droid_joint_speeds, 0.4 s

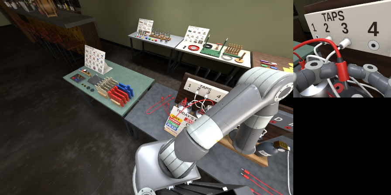R joints 64 43 -29 128 57 123 -103, 328 -420 1058, 99 -6 -14, -9 -97 -24, 13, tips 0 -19 157, 30 100 175, 0 17 159, -30 104 173. Torso joints 805. Base. Camera 15 142 1669, 62 -12 -77, -19 -98 0

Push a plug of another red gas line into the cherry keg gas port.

[0.35, 0.20, 0.37, -0.16, -0.25, 0.34, -0.21, 1.00, 0.000, -0.013, 0.008, 0.000, -0.002, 0.000, 0.000, 0.020, 0.013, 0.000, -0.004, 0.001, 0.000, 0.000, 0.000, 0.000]
